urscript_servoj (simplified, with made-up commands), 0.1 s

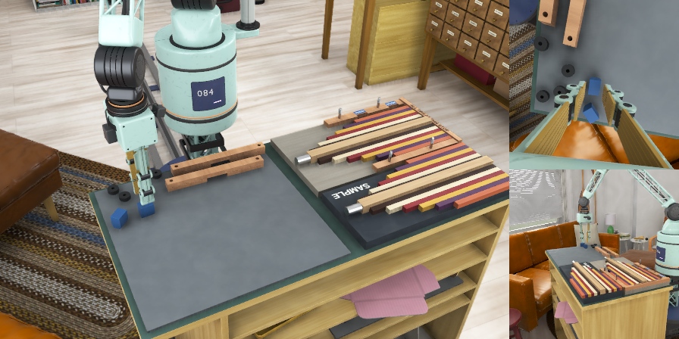R joints 28 41 106 1 33 -127, 701 -345 88, 0 1 -100, 99 15 0, 36. Torso joints 100. Camera 1735 -456 927, -74 29 -61, 37 93 0
servoj([0.4800, 0.7201, 1.8451, 0.0183, 0.5833, -2.2148])
rq_move(203)
set_torso([0.100])

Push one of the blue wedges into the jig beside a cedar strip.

servoj([0.4737, 0.7183, 1.8515, -0.0044, 0.5685, -2.1901])
